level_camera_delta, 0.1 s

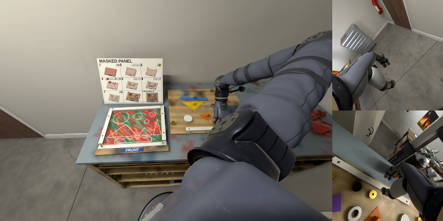R 295 551 386, 0 100 0, 4 0 -100, 30, tips 15 24 124, 24 69 125, 6 70 125, -10 40 66, -21 39 60. L -633 314 -26, 7 100 -2, 97 -8 -21, 52, tips 15 -13 124, 24 -80 125, 6 -80 125, -10 -40 66, -21 -40 59. Base. Head -46 49. Camera 1497, 0 75 66, 100 0 0

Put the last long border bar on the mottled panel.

R500500501500500500499t500500500i500501500m500500500r500500500l500500500 L500500500500500500499t500500500i500500500r500500500l500500500 E501500
